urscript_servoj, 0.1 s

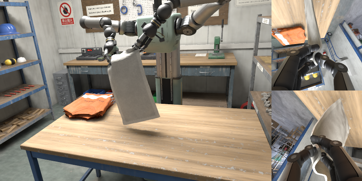R joints 109 50 -101 126 -52 -20 3, 579 -89 1201, 61 39 -69, -78 44 -44, 0, tips 0 -5 145, 23 -5 143, 0 11 149, -23 -4 144. L joints 135 49 -120 116 -38 17 -3, 567 85 1289, 36 -57 -74, 93 23 28, 0, tips 0 4 142, 23 -3 144, 0 -13 147, -23 -1 144. Torso joints 847. Base. Camera 1579 657 1449, -81 -48 -33, -49 87 -8
servoj([1.9071, 0.8732, -1.7588, 2.2064, -0.9015, -0.3440, 0.0492]) # right
rq_move(255) # right
set_thumb([0.000, -0.005, 0.145]) # right
set_index([0.023, -0.005, 0.143]) # right
set_middle([0.000, 0.011, 0.149]) # right
set_ring([-0.023, -0.004, 0.144]) # right
servoj([2.3569, 0.8490, -2.0941, 2.0307, -0.6607, 0.3028, -0.0446]) # left
rq_move(255) # left
set_thumb([0.000, 0.004, 0.142]) # left
set_index([0.023, -0.003, 0.144]) # left
set_middle([0.000, -0.013, 0.147]) # left
set_ring([-0.023, -0.001, 0.144]) # left
set_torso([0.847])
set_base([0.000, 0.000, 0.0000])

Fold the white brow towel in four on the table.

servoj([2.0040, 0.8162, -1.7622, 2.1783, -1.0084, -0.2391, 0.0688]) # right
set_thumb([0.000, 0.011, 0.136]) # right
set_middle([0.000, -0.005, 0.143]) # right
set_ring([-0.023, -0.007, 0.143]) # right
servoj([2.3876, 0.8303, -2.1012, 2.0360, -0.7003, 0.2889, -0.0526]) # left
set_thumb([0.000, -0.005, 0.137]) # left
set_index([0.023, -0.002, 0.144]) # left
set_middle([0.000, 0.000, 0.142]) # left
set_base([0.000, 0.000, 0.0001])
